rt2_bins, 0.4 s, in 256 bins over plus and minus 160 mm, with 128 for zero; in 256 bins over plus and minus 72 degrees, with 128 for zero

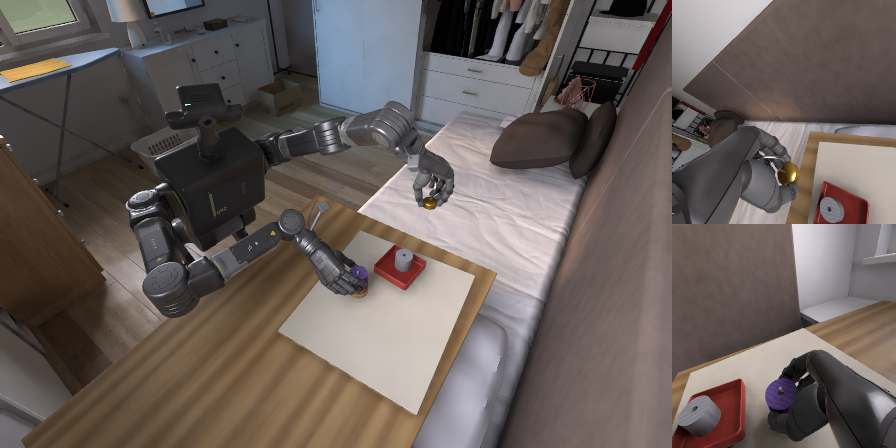R 627 58 76, 41 59 -69, 84 -53 4, 40, tips 15 18 124, 21 73 126, 4 74 125, -12 69 122, -28 70 109. L 706 223 268, 0 0 -100, -61 -80 0, 26, tips 15 -25 124, 21 -66 125, 4 -66 125, -12 -61 122, -28 -63 109. Base. Camera 995 -364 779, -53 51 -68, 72 70 -4

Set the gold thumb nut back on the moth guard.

0 127 128 127 129 127 127 144 127 115 130 128 136 130 128 133 129 128 130 128 128 129 128 120 112 119 128 128 125 226 128 128 128 128 128 128 128 128 128 128 128 128 128 128 128 128 128 128
